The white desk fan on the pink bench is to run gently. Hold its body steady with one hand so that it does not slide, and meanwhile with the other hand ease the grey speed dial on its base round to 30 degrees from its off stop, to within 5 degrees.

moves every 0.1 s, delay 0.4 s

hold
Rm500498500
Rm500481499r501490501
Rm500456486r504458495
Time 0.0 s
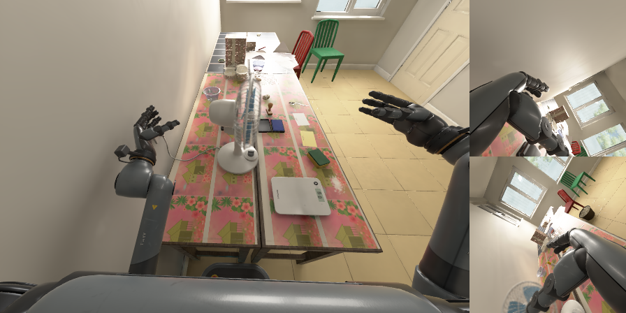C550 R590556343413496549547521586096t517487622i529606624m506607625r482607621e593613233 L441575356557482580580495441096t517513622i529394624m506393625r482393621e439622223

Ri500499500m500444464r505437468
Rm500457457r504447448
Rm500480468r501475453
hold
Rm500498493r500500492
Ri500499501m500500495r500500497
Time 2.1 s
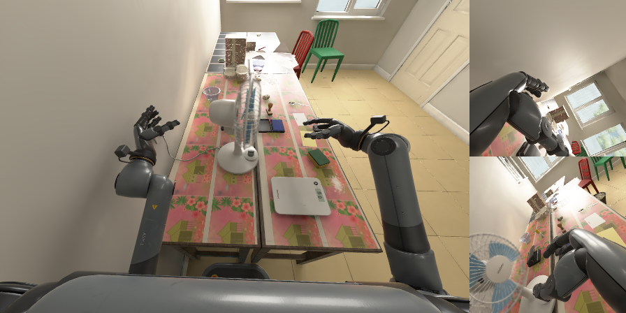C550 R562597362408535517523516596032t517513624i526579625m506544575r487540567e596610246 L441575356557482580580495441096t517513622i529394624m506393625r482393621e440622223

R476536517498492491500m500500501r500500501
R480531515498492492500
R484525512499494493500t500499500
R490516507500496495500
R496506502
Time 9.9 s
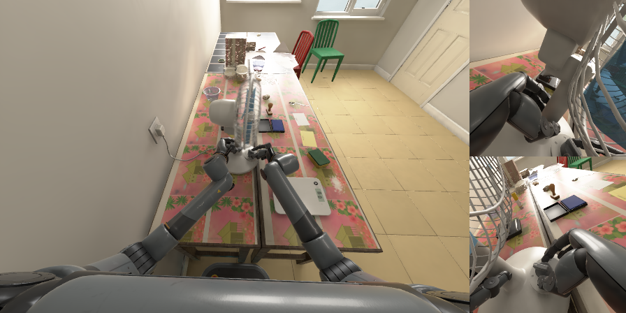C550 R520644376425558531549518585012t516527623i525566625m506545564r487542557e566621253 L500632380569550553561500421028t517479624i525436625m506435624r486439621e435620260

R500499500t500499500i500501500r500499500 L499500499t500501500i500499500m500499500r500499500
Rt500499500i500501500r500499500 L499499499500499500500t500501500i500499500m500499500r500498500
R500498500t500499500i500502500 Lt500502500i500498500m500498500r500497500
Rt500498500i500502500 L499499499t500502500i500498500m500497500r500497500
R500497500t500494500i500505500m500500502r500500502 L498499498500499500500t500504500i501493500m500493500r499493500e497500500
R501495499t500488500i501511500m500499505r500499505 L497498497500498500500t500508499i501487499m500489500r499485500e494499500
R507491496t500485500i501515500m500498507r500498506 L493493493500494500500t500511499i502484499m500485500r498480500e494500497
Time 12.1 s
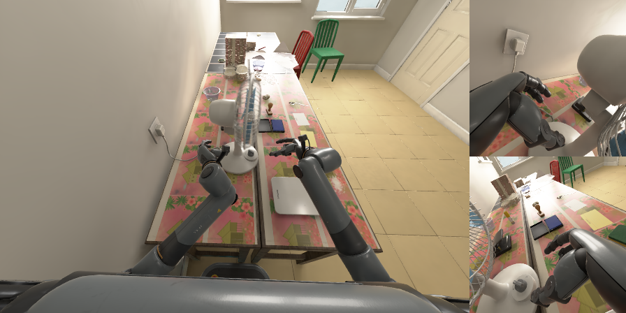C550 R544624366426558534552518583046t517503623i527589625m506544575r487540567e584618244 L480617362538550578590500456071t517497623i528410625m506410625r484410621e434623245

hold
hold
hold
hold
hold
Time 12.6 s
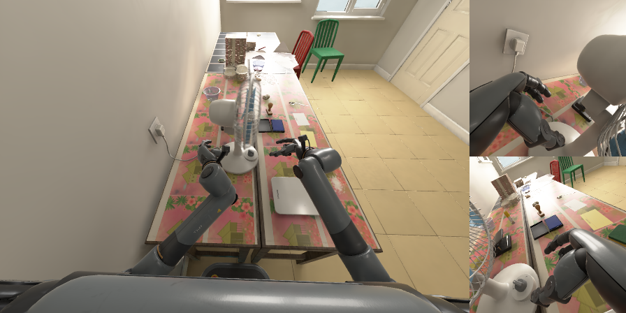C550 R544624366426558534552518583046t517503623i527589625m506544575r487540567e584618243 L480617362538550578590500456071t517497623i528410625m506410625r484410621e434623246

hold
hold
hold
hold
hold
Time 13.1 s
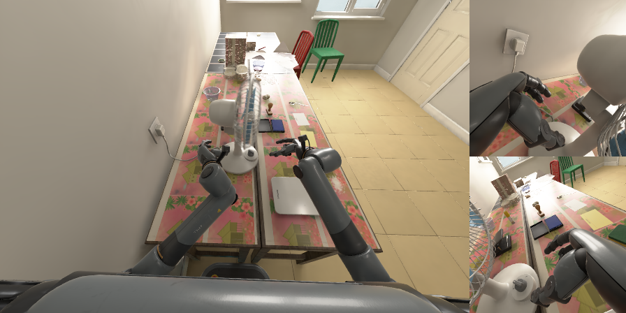C550 R544624366426558534552518583046t517503623i527589625m506544575r487540567e584618244 L480617362538550578590500456071t517497623i528410625m506410625r484410621e434623246

done
